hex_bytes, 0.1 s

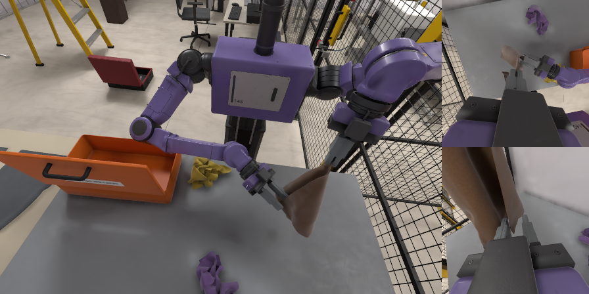R 214 586 257, 71 26 -66, -69 1 -73, 30. L 278 376 272, -16 94 -30, -88 0 48, 3. Base. Camera 1657, 4 78 62, 100 -4 0

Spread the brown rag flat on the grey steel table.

80380F85B800800800B3A800800800800800800F02800800800
